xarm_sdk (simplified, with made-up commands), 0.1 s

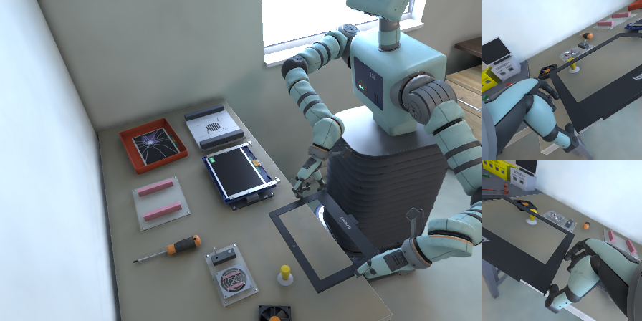R 444 293 67, -5 37 -93, 99 15 0, 33, tips 11 8 92, 12 71 93, 5 36 62. L 402 558 65, 5 -37 -93, -99 -15 1, 33, tips 12 -8 92, 13 -71 93, 5 -37 62. Base. Camera 747 937 797, -12 -76 -64, -97 23 -8
right.set_servo_cartesian([443.9, 292.8, 67.3, 179.7, -22.0, 99.0])
right.set_gripper_position(344)
right.move_thumb(11.3, 8.2, 91.7)
right.move_index(12.4, 70.5, 92.9)
right.move_middle(5.0, 36.5, 62.0)
left.set_servo_cartesian([402.4, 557.7, 65.3, 179.7, -22.1, -81.4])
left.set_gripper_position(351)
left.move_thumb(11.6, -8.1, 91.5)
left.move_index(12.8, -71.4, 92.6)
left.move_middle(5.4, -36.7, 62.2)
base.move(0.0, 0.0, 0.0)

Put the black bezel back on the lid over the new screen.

right.set_servo_cartesian([442.8, 294.3, 56.6, 179.8, -22.1, 98.9])
right.set_gripper_position(353)
right.move_thumb(16.1, 7.3, 92.1)
right.move_index(13.3, 70.5, 92.8)
right.move_middle(5.0, 36.6, 61.5)
left.set_servo_cartesian([403.1, 556.5, 55.3, 179.7, -22.1, -81.3])
left.set_gripper_position(352)
left.move_thumb(16.8, -7.5, 91.7)
left.move_index(12.8, -70.3, 92.6)
left.move_middle(4.7, -36.7, 61.9)
base.move(-0.1, 0.0, 0.0)
